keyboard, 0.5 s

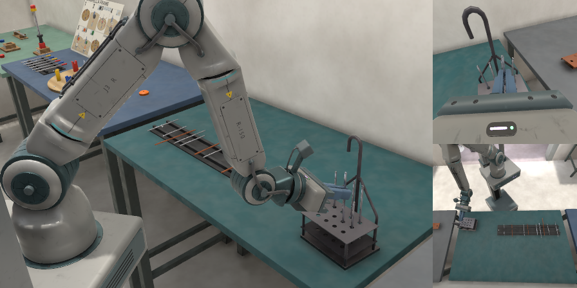R 227 573 843, 86 39 34, 37 0 -93, 3. Base. Camera 1522, -3 46 89, 100 7 0

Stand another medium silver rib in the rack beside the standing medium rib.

> f50 z15
